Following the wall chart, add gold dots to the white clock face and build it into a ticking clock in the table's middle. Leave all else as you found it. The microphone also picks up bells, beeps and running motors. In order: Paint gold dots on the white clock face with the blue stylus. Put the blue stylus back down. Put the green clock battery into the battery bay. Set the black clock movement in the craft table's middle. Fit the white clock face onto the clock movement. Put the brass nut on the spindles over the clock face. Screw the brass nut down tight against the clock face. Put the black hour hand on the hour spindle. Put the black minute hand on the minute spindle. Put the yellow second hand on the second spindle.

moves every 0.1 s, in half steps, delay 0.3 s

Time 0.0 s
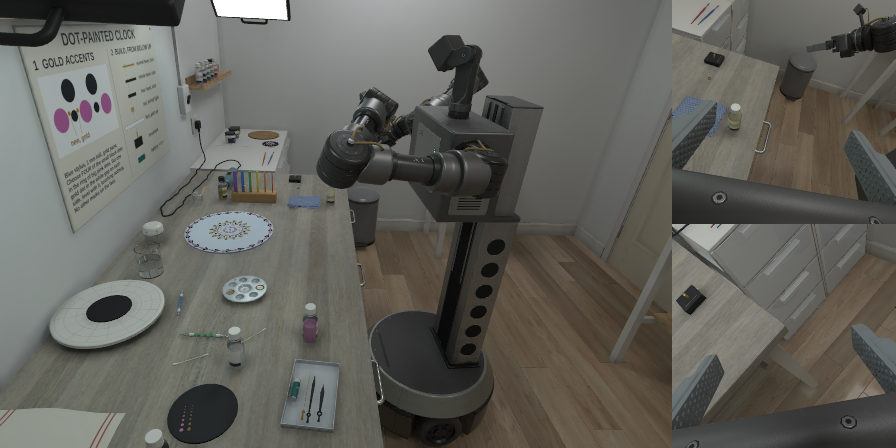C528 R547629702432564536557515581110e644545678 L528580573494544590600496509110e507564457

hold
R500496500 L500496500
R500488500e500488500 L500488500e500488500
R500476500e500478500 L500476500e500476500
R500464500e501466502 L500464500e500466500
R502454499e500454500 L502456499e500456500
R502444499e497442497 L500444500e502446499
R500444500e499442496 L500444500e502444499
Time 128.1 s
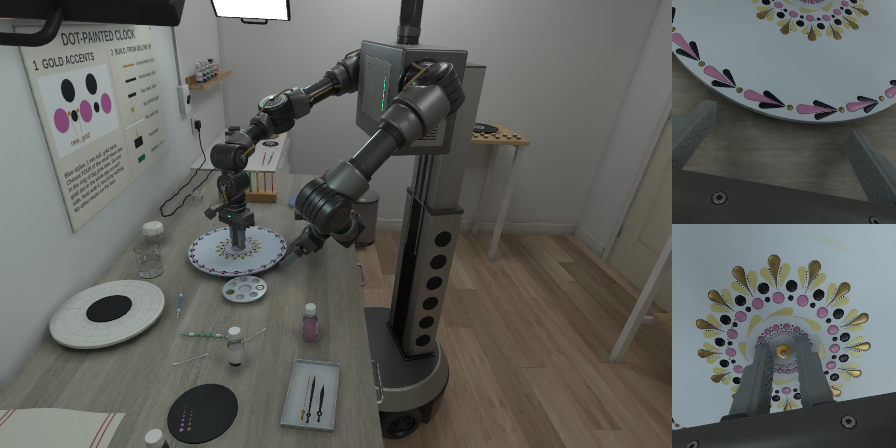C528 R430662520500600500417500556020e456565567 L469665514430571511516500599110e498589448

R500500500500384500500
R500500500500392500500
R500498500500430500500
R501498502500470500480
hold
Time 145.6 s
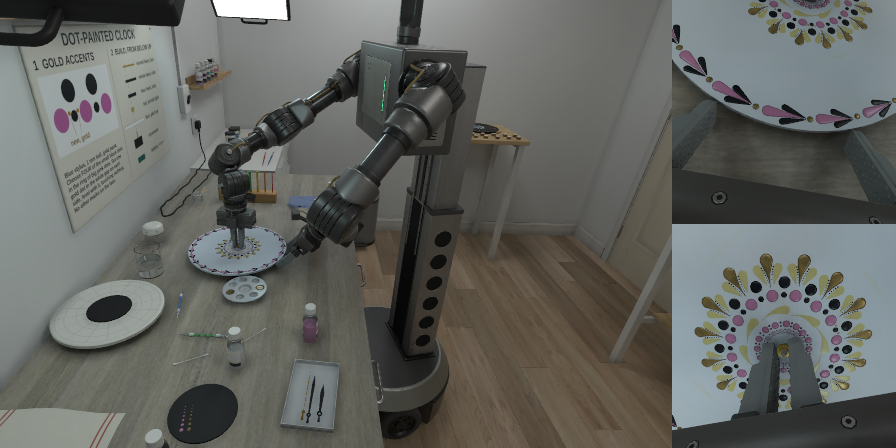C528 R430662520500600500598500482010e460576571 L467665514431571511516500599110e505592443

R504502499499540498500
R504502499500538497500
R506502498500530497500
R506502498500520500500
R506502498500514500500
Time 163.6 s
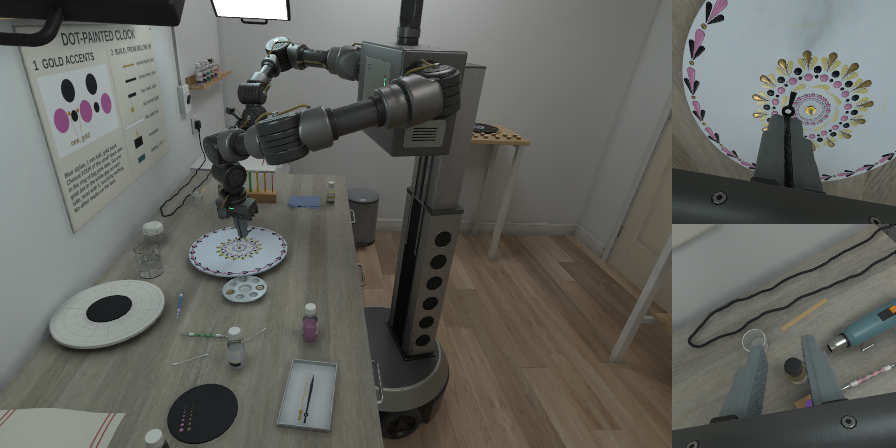C528 R393617625432571520528500596030e449529661 L436646513508598519407500538003e474555460

L491520518
hold
hold
hold
hold
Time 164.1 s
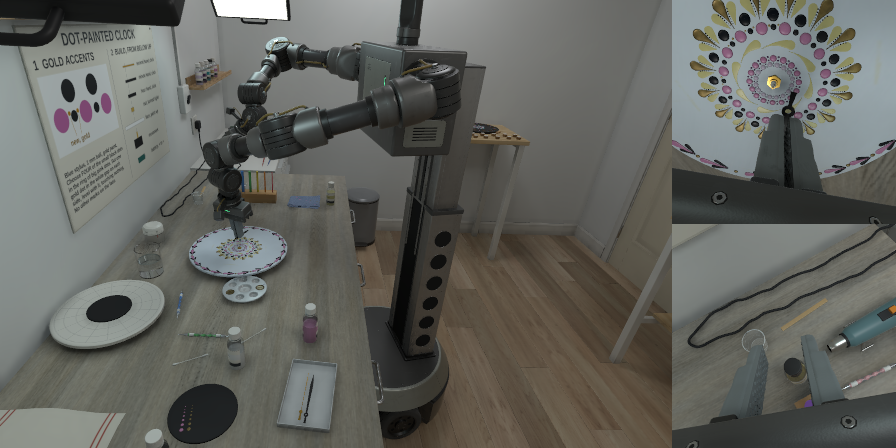C528 R393617625432571520528500596030e449529661 L430655526508598519409499541003e471561484

hold
hold
hold
L503504495
L508508488
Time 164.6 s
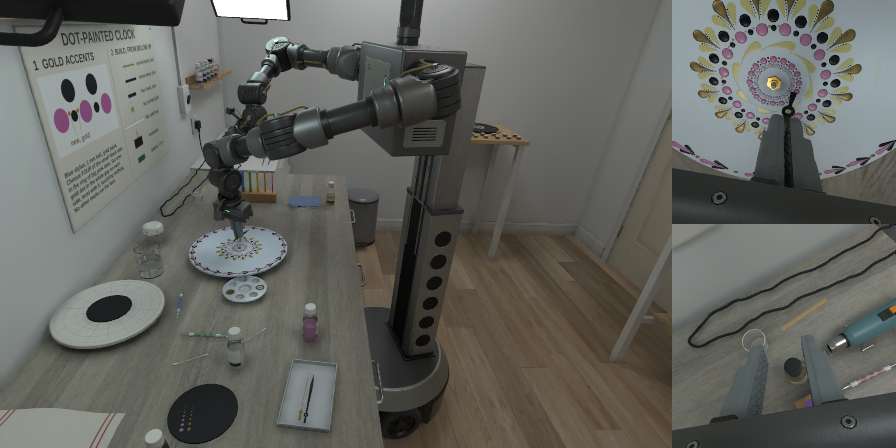C528 R393617625432571520528500596030e449529661 L430655526508598519409499541003e471561483

L512514483
L514514483
L511514488
L505510496
L500508497
L499504498
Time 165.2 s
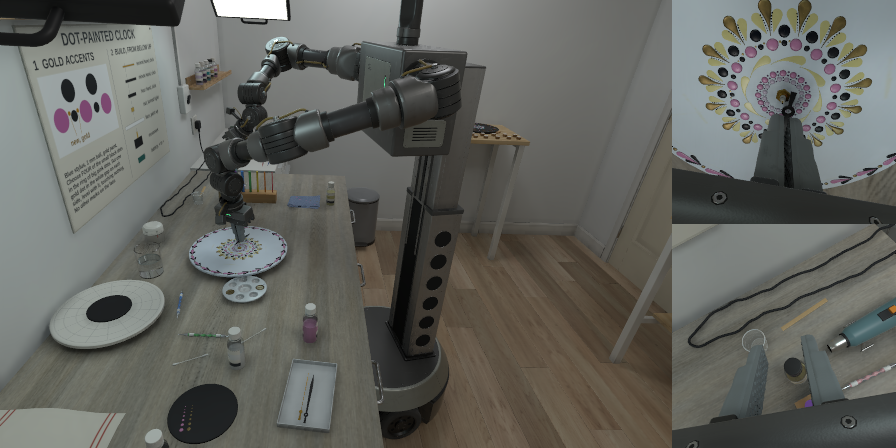C528 R393617625432571520528500596030e449529661 L432657523508598519409499541003e472562480

hold
L503500500
L501500502
hold
L498502501
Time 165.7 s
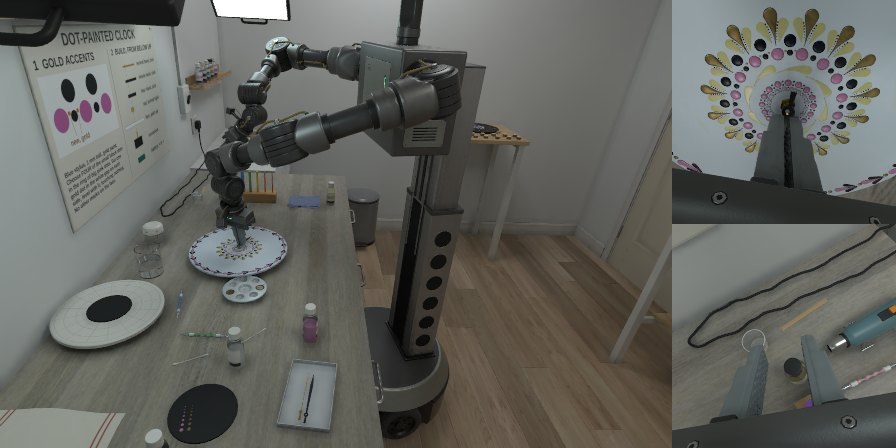C528 R393617625432571520528500596030e449529661 L432659522508598519409499541003e473563479

hold
hold
hold
L502500499
hold
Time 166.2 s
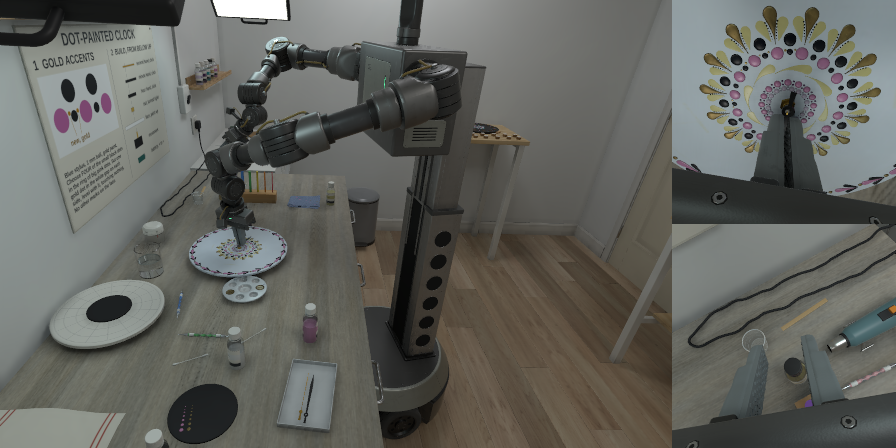C528 R393617625432571520528500596030e449529661 L432660522508598519409499541003e473564480

hold
hold
L500502500
L500502500500500500510
L500502500500500500505
hold
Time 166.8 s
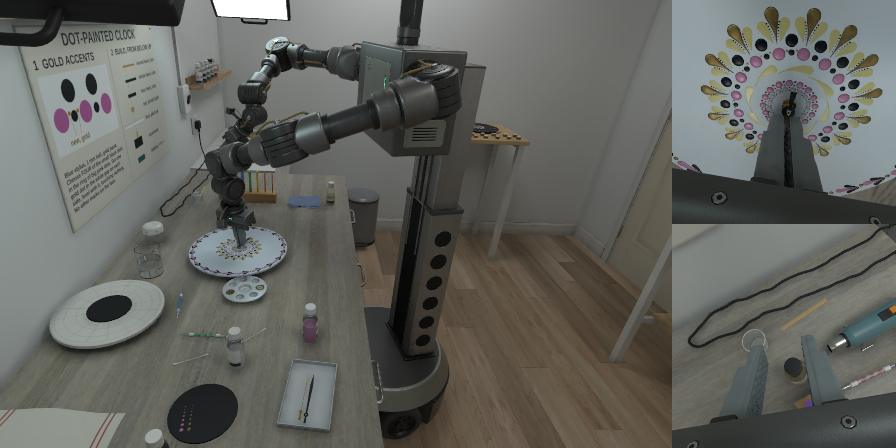C528 R393617625432571520528500596030e449529661 L432660522508598519409499541003e473564479

L502500499
L503500497
hold
L499500498
L496500501
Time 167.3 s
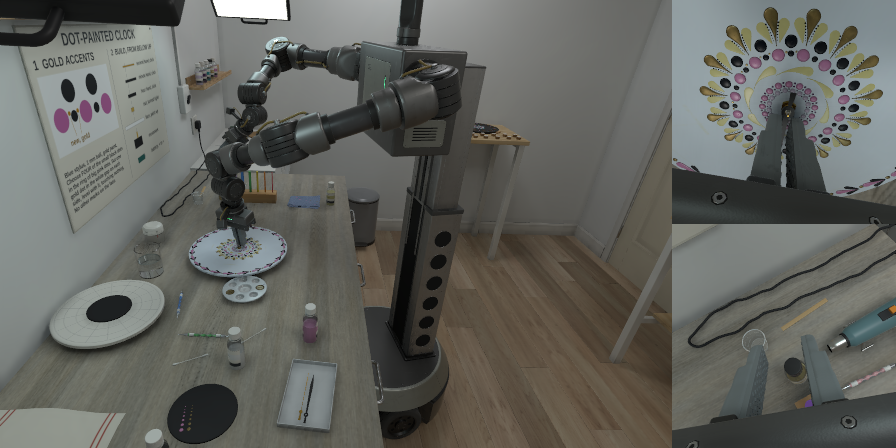C528 R393617625432571520528500596030e449529661 L432660522508598519409499541006e473564480

L494500502
L500500503
L504498502
L507500499
L505500496
